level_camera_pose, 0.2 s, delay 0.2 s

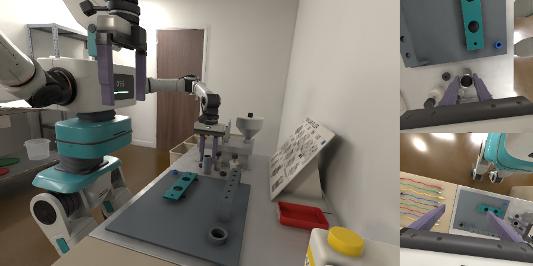R -177 47 511, 0 100 0, 23 0 97, 128. L 53 331 864, 0 100 1, -95 0 30, 41. Base. Camera 394, 1 24 97, 100 -6 0
R456512378500600500523500597128 L513583466500600501405500530041 B500500500

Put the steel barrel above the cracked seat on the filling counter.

L513583466500600501405500530052
